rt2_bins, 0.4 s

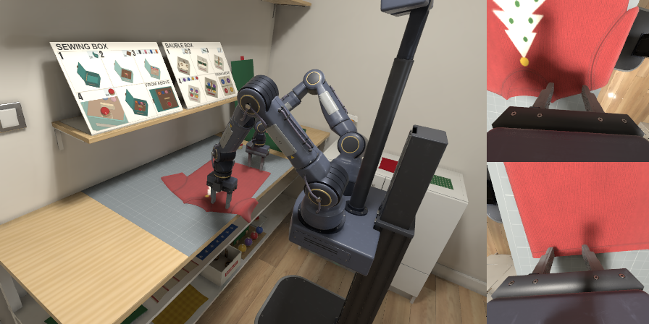R 489 -176 29, 0 0 -100, 99 11 0, 55. L 442 200 29, 0 0 -100, -99 -11 0, 55. Base. Camera -66 980 684, 43 -79 -45, -85 -52 9

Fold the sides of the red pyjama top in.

0 129 129 120 129 130 128 127 128 128 120 126 129 128 127 128 128 128
